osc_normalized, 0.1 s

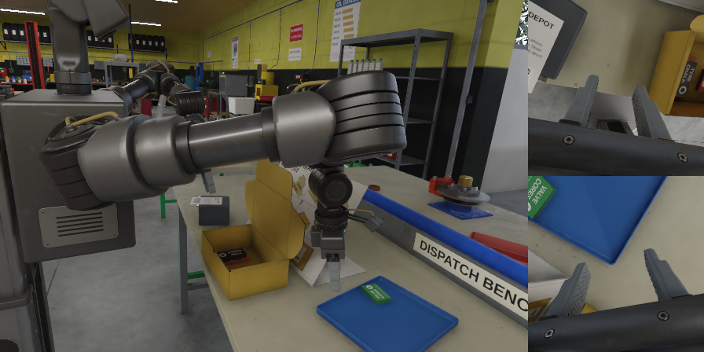R 526 -285 922, 16 -5 -99, -61 -79 -6, 62. L 412 250 962, 20 -21 -96, -5 -98 21, 40. Base. Camera 78 -797 1327, 44 86 -28, 90 -44 5

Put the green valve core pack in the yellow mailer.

[0.122, 0.005, -0.014, 0.025, 0.023, -0.180, -0.13, 0.000, 0.000, 0.000, 0.000, 0.000, 0.000, 0.28, 0.000, 0.000, 0.000]
